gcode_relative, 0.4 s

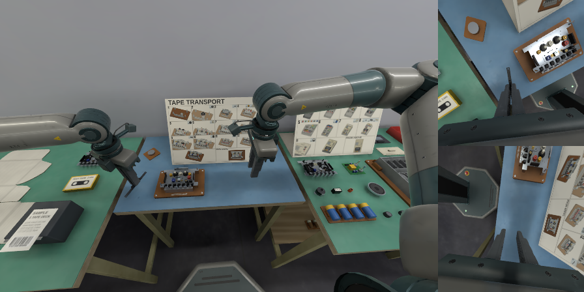R 439 -148 135, 0 -1 -100, 100 -1 0, 31. L 460 292 77, 1 0 -100, -38 -93 0, 5. Base. Camera 136 -4 558, 71 -5 -70, -7 -100 0

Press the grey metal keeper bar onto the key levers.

T1 G91 G1 X0.2 Y-0.4 Z-0.2
T2 G91 G1 X-1.3 Y-67.4 Z3.8 A-0.2 B0.2 C-28.9 S0.2
